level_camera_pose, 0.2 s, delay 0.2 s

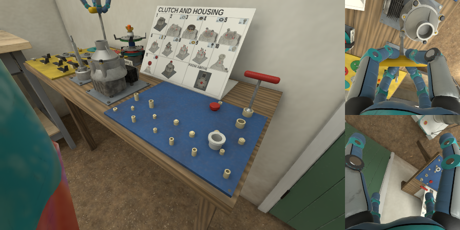R 394 -213 -61, 0 100 0, -68 0 73, 126, tips 0 -73 123, 72 0 123, 0 72 123, -72 0 123. L -236 24 585, -1 100 1, 51 2 -86, 19, tips 0 15 122, 16 0 122, 0 -17 122, -16 0 122. Base. Head 47 37. Camera 1088, 0 61 79, 100 0 0
R598447235500600500432500573126t500500500i500500500m500500500r500500500 L441506396499600501551502414019t500500500i500500500m500500500r500500500 B500500500 E500500

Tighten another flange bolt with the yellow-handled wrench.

L441506396499600501599502490004t499483490i482507490m493521488r524506485
